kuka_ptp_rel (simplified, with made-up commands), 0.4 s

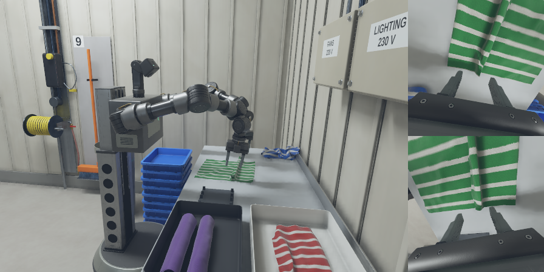R joints 111 6 -126 70 -69 38 62, 595 -142 86, -14 0 -99, 99 -1 -14, 59. L joints 109 0 -127 58 -69 37 58, 638 114 86, -4 0 -100, -100 1 4, 60. Torso joints 625. Base. Camera 609 -1401 558, -13 96 -25, 99 14 1

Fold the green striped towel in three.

R: PTP_REL {A1 1.95, A2 3.41, A3 3.64, A4 7.67, A5 0.04, A6 -4.76, A7 4.61}
L: PTP_REL {A1 1.90, A2 3.53, A3 4.01, A4 7.49, A5 -0.76, A6 -3.86, A7 3.51}
